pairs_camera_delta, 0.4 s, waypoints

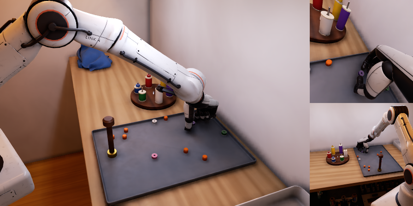R 157 90 995, 0 83 55, 52 -47 71, 12, tips 25 43 154, 25 90 156, 9 62 105, -14 57 94, -30 56 85. Base. Camera 603, 1 -85 -53

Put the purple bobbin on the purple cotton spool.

position x=+0 y=+1 z=+0 rotation rx=+0.0 ry=+0.1 rz=+0.0 grip=-7 thumb thumb_x=-1 thumb_y=+5 thumb_z=+0 index index_x=+0 index_y=-5 index_z=+0 middle middle_x=+0 middle_y=+0 middle_z=+0 ring ring_x=+0 ring_y=+1 ring_z=-1 little little_x=+0 little_y=+0 little_z=+0 | base forward=+0 left=+0 turn_left=+0.0
